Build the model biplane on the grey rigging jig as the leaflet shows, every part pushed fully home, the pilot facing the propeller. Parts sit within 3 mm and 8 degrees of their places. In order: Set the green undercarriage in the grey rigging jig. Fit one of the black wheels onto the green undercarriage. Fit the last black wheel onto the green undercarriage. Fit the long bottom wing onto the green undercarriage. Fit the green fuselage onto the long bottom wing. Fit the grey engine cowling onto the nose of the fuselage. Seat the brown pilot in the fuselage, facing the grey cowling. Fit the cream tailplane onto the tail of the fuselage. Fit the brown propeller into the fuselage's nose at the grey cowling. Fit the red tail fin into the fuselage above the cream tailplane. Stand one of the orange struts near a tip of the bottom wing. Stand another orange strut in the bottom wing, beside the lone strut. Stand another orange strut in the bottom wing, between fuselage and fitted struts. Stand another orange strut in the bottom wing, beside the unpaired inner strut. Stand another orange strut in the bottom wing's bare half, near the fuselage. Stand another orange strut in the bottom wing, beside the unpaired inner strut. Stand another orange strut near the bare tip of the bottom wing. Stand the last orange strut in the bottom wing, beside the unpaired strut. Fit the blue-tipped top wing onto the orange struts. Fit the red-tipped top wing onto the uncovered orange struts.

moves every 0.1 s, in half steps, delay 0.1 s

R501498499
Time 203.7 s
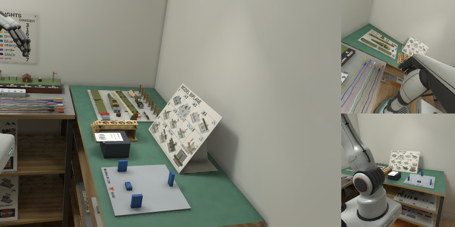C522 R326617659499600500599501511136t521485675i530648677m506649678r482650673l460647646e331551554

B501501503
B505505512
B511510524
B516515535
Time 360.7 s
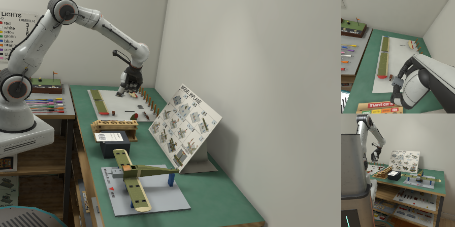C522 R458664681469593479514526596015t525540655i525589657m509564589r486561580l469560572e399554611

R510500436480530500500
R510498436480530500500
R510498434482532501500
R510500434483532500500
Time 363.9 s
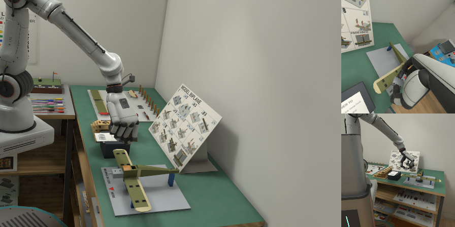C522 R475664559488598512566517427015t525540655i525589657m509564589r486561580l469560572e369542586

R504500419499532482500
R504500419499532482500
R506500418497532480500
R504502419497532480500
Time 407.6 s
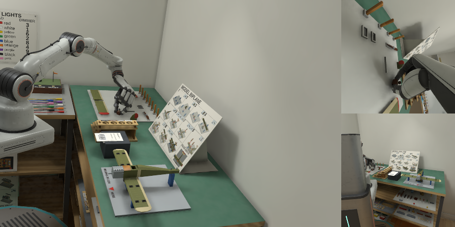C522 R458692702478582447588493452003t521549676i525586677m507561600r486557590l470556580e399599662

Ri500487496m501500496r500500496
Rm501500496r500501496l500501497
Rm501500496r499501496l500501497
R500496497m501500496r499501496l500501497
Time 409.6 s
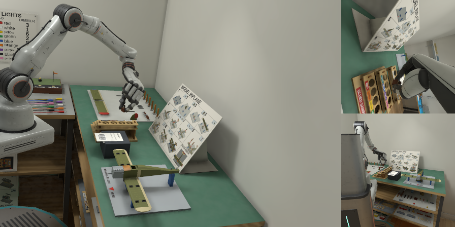C522 R470665646466582454574493433004t520550676i523586678m509564589r485561579l469559572e401563628

R524496391497514500500
R523496393499512499500
R521496388499512499500
R521496391499514499500
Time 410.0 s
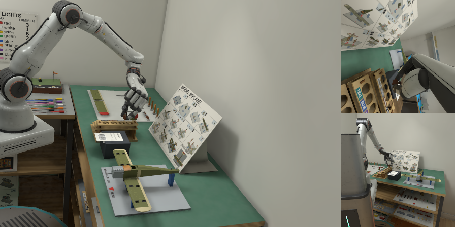C522 R475664623461582458566493425004t520550676i523586678m509564589r485561579l469559572e403558618

R523496390497514500500
R521494391497512500500
R521494391499512499500
R521496391499512499500
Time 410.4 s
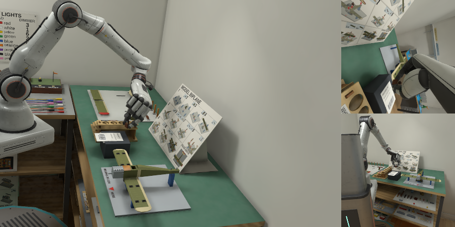C522 R479663599457582463558494419004t520550676i523586678m509564589r485561579l469559572e405556608

R523496390496512499500
R523496390496512499500
R521496391499514499500
R521494388499514499500
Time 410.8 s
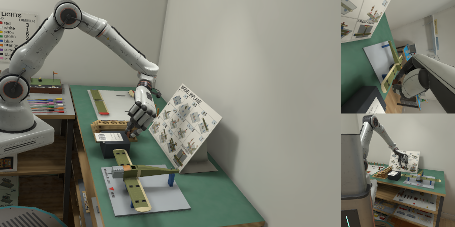C522 R484663576453582467549493413004t520550676i523586678m509564589r485561579l469559572e409557600

R523494390499512499500
R521496391496512499500
R521496391496512499500
R521496391499512499500
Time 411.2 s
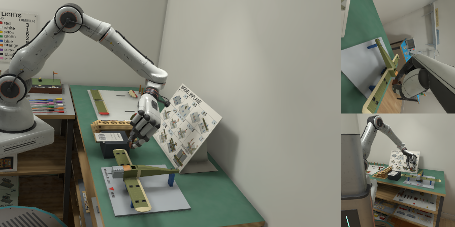C522 R489662552450582472540493409004t520550676i523586678m509564589r485561579l469559572e414559591

R521502397499512499500
R518510408497510500500
R510524442496506499500
R504532476497502497500
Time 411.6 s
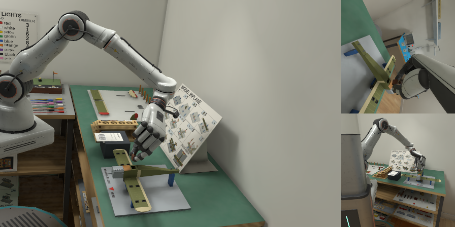C522 R493664534447581476532493406004t520550676i523586678m509564589r485561579l469559572e420564584

R500524494
hold
hold
Rt501514495i502486495
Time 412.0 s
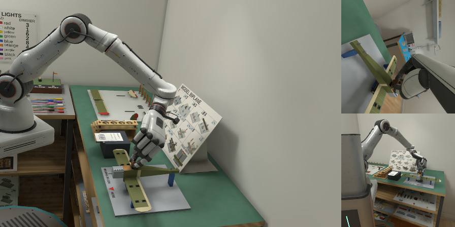C522 R493667533448582475532492406004t520550676i523586678m509564589r485561579l469559572e421565584

hold
hold
R497498503
hold
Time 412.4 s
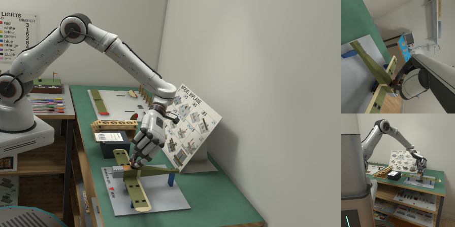C522 R493667533448582475532492406004t519549676i523586677m509564589r485561579l469559572e421565584

R497498503
hold
hold
hold
R499504504497502500500
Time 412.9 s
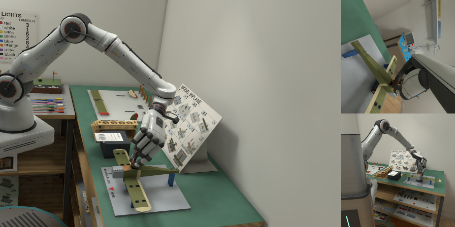C522 R493667533448582475532492406004t519549676i523586677m509564589r485561579l469559572e421565584

R499508507496504501500
R499506504497504500500
hold
hold
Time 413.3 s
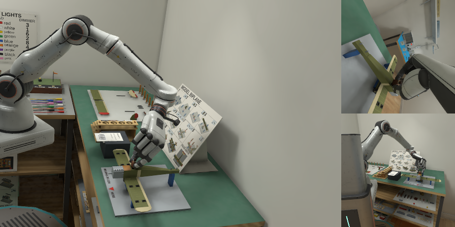C522 R493669534447581475530490405004t519549676i523586677m509564589r485561579l469559572e423566584

hold
R497500500500502500500
hold
R499500499500504500500
hold
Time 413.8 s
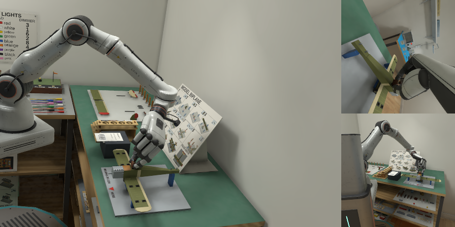C522 R493669534447581475529490405004t519549676i523586677m509564589r485561579l469559572e423567584

hold
Rt503515496i501487496
R497500500
R497504500
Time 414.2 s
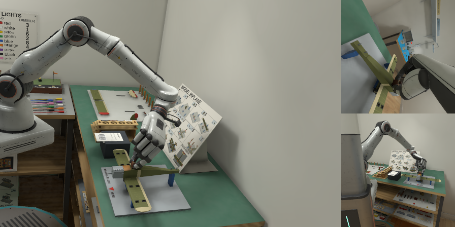C522 R493669534447581476528490404004t519549676i523586677m509564589r485561579l469559572e424567584

hold
R499502501
hold
hold
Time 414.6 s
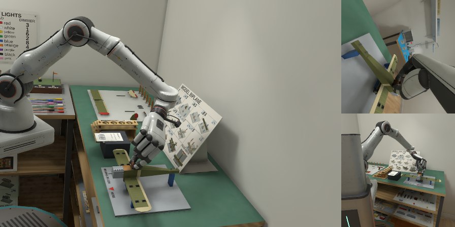C522 R493670534447581476528490404004t518550676i522586677m509564589r485561579l469559572e424567584

hold
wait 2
R496498501
R496496501
R497496500
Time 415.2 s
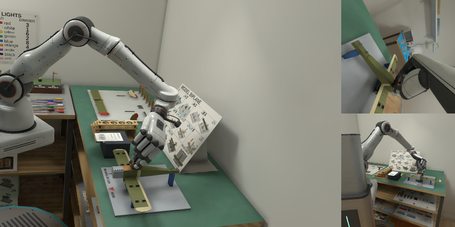C522 R493670534447581476528490404004t519550676i522586677m509564589r485561579l469559572e424567584

hold
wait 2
R497496500
R497494500
hold
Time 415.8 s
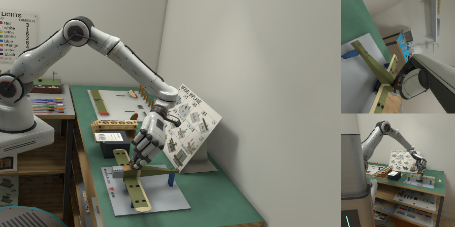C522 R493669534447581476528490404004t519550676i522586677m509564589r485561579l469559572e424567584

hold
R497500500
R497504500
hold
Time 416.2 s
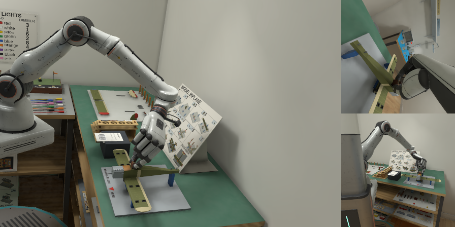C522 R493670533447581476528490404004t519550676i522586677m509564589r485561579l469559572e424567584

R496502501
R496502501
hold
hold
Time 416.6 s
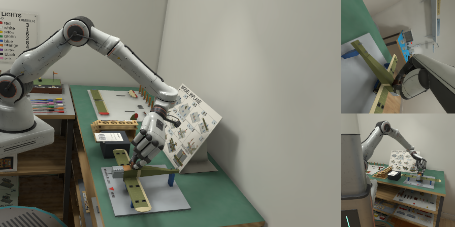C522 R493670534447581476528490405004t518550676i522586677m509564589r485561579l469559572e424567584

hold
hold
R497498500
R497494500
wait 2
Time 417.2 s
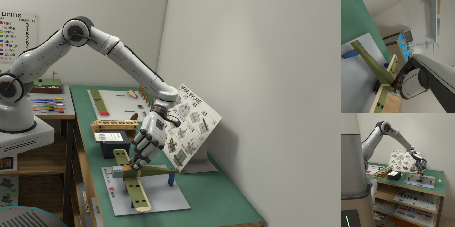C522 R493669534447581476528490404004t519550676i522586677m509564589r485561579l469559572e423567584

hold
R499496501
R499496504
R499496504
hold
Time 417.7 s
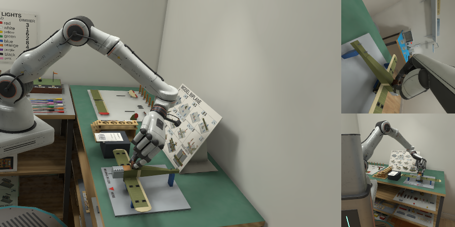C522 R493669534447581476528490404004t519550676i522586677m509564589r485561579l469559572e423567584

R499500501
R499504501
R497504500
R497502500
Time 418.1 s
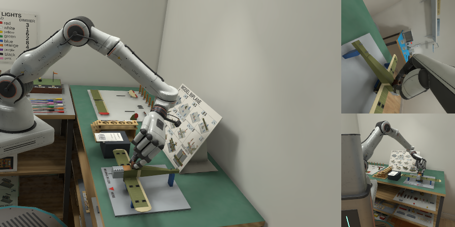C522 R493670534447581476528490404004t518550676i522586677m509564589r485561579l469559572e424567584

R497502500
hold
hold
hold
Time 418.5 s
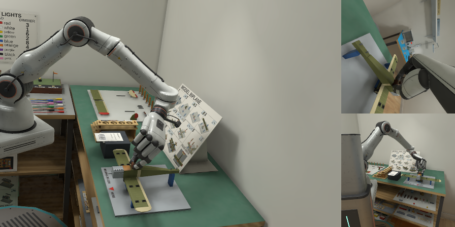C522 R493670534447581476528490404004t519550676i522586677m509564589r485561579l469559572e424567584

hold
R497500500
hold
hold
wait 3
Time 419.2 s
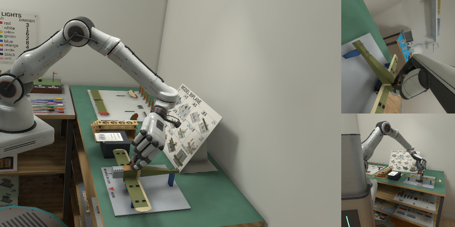C522 R493670534447581476528490404004t519550676i522586677m509564589r485561579l469559572e424567584

hold
R497500500
R497502500
hold
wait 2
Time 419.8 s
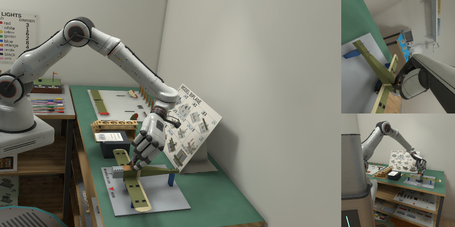C522 R493671534447581476528490404004t519550676i522586677m509564589r485561579l469559572e424568584

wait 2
Rt501507498i501493498
Rt501500500i500499500
Rt500499500i500501500
Rt500499500i500502500
R497500503t500499500
hold
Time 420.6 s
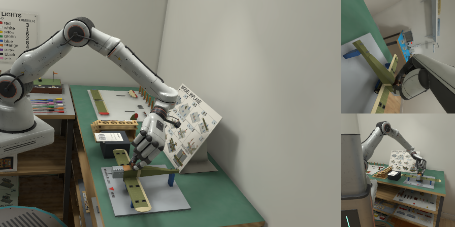C522 R493671534447581476528490404007t518548676i522589678m509564589r485561579l469559572e424568584

hold
R497498500t501499500
hold
Rt501499500r501500500l499500500
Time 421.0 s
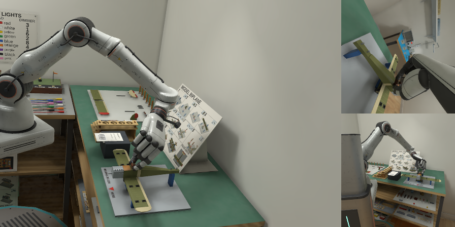C522 R493671534447581476528490404008t519547676i522589678m509564589r485561579l469559572e424568584

hold
hold
R497496500t500498500i499501500
R497490500t500497500
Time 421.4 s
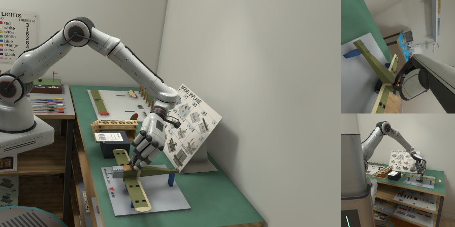C522 R493671534447581476528490404009t519546676i522589678m509564589r486561579l468559572e424568584

R497482500i499500500m500499502r500499501l501499501
R499474501t501497500i500501500m500498507r499500505l501500504
R499472501t502498500m500499506r499498505l501499506
R497474500m500499510r500497509l502497508
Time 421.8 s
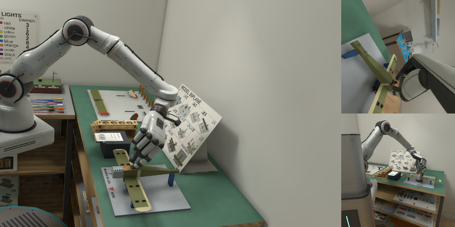C522 R493667534447581476528490404013t519543676i522591678m509562593r486560583l468559575e422566584

R497484500m499500506r500498507
Rt501499500m499501506r500501505l500500502
Rm500500503r500500503l500500503
Rm500500503r500500503
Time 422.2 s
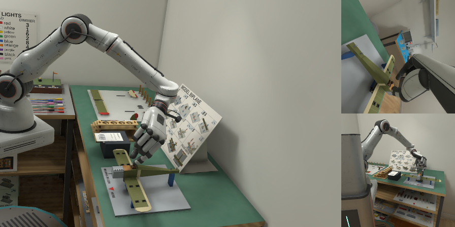C522 R493665534447581476528490404014t521542676i522591678m509562601r486558591l469557581e422565584

R499496501i499500500m500500503r500499502
R497486500m500500503l501499501
R497476500
R497466500
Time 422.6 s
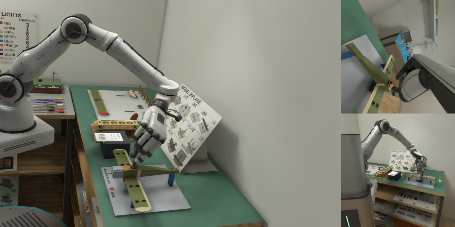C522 R493662534447581476528490404014t521541676i521592678m509561605r486557594l470555584e421565584

R499460501
R499464501
R497472500
R497484500
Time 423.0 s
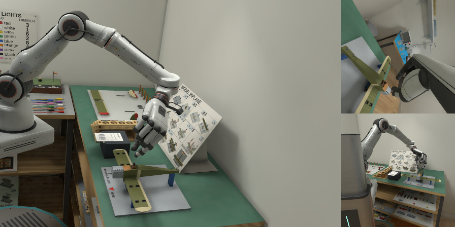C522 R493655534447581476528490405014t521541676i521592678m509561605r486557594l470555584e418562584

hold
Ri501500500m499500500
hold
hold
Rt500494502i499508502
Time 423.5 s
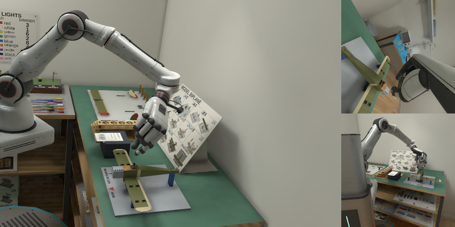C522 R493654534447581476528490404014t521541676i523592678m508561605r486557594l470555584e418563584

Rt500477504i499522503
Rt500459502i499542501
Rt501456498i501542498
Rt501469495
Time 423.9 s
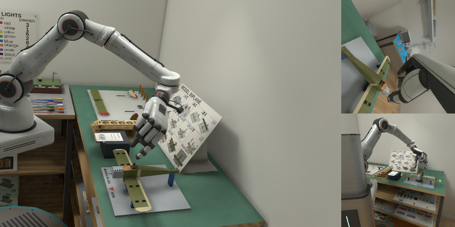C522 R493655534447581476528490404076t521501679i522634680m508561605r486557594l470555584e419563584

Rt500484496i500514496
hold
hold
Rt500499500
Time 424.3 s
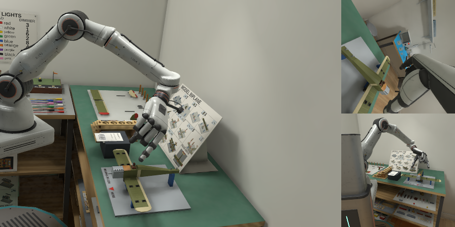C522 R493655534447581476528490404099t521485675i522648676m508561605r486557594l470555584e419563584

hold
hold
R499476501
R499452507t500503501i500490502
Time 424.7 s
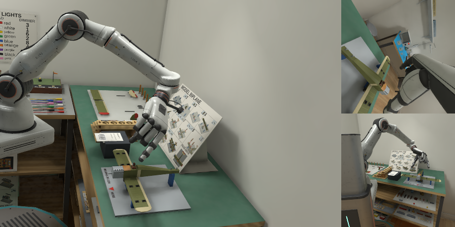C522 R493653534447581476528490404099t521484675i522648676m508561605r486557594l470555584e418562584

R499430527501494499500t500508501i500484502
R497426551504488499500t500512501i500483501
R496444578506480497500t500511500i500487500
R497472596507476496500t500511500i500487500
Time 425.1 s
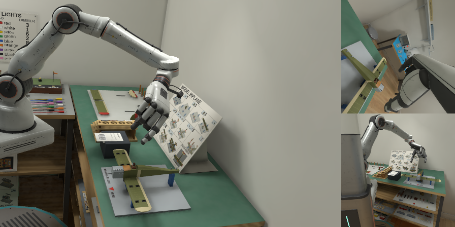C522 R493639544450583474536492407076t522497677i522628678m508561605r486557594l470555584e410556588

R498490606508474497500t500512500i500487500
R500496607508472497500t500513500i500487496
R498498606510472496500t500512500i500488488
R498498609511472497500t500511500i501488481
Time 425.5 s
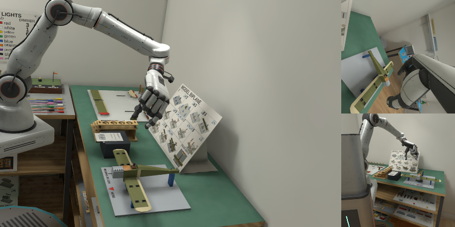C522 R494638567459585468555496417051t522513677i522609672m508561605r486557594l470555584e401552594

R498498609511472497500t500510496i502489484
R498498606511474494500t500510490i502490492
R497498607511474494500t501511482i501490498
R498498606513472496500t501508482i501489500
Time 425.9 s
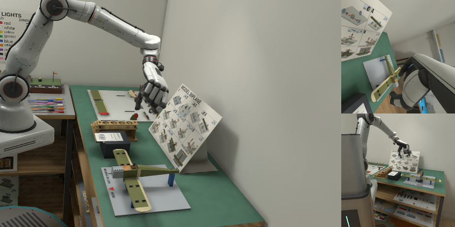C522 R494638591468589466571499430029t522528666i524595657m508561605r486557594l470555584e394549599

R498500606511472497500t501510489i500495500
R498498603511474497500t501510496i500496500
R500498605511474494500t501509499
R498500603511472494500
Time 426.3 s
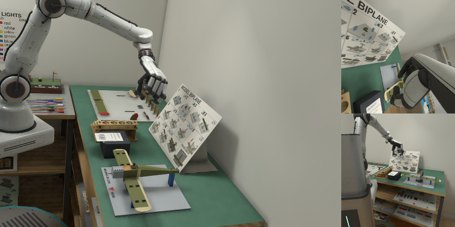C522 R495638614478591466584501446014t524540655i525589657m508561605r486557594l470555584e391548602

R498500606513472496500
R498498603513474496500t500502500i500498499
R500498605513472496500
R498500606513472496500t500502500
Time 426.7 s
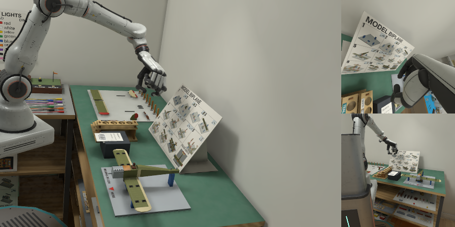C522 R495638637487594469594501466010t524543655i525588657m508561605r486557594l470555584e389548606

R498500603511472497500t500499500
R500498602510472496500t501502499i501496499m500501499r500500499l500501499
R501498603511472494500t500502500i500499500m500501501r500500501l500501500
R500498605513472496500t500502500i500498499m500501501r499500500
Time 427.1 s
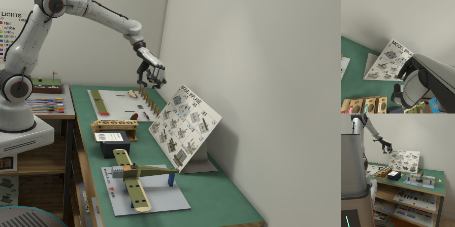C522 R495638661496596473599500487008t524545654i525587656m508561604r486557593l470556584e389550611

R500500602513472496500t500505499i500495498m500500497r500500497l501500498
R501498603513472496500t501500500i500499500m500500501r501500500l501500501
R501500603513472496500t500500501i500501501r500500501
R501502600513472496500
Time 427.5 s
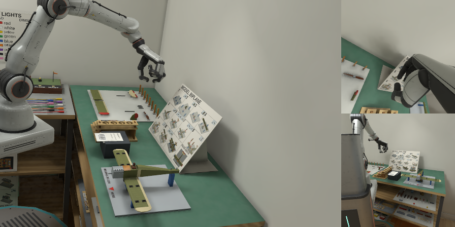C522 R496638684503598480600498508006t525547654i525586657m509561605r486557593l470556584e391552617

R500512593511474494500
R501524586511476494500
R501544566508482497500
R501558544507488499500
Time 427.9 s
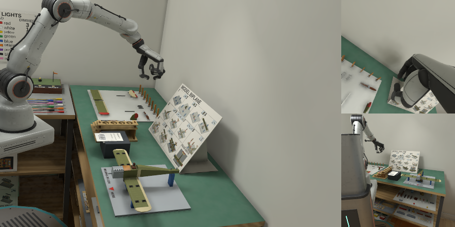C522 R496643703509599486597495524007t524546655i525587657m509561605r486557594l470556585e393556623

R501564524507492499500
R500562511
R500560503504498499500
R501560499
